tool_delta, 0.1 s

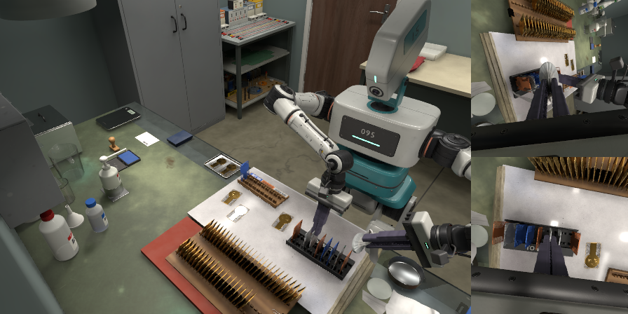R 240 827 690, -16 98 -14, -73 -2 68, 1. L 344 719 560, -64 61 46, -44 -79 42, 10. Base. Camera 942, -2 60 80, 100 3 0

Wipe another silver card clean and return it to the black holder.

R509502457501501500499 L500500500500500500491 B500500500
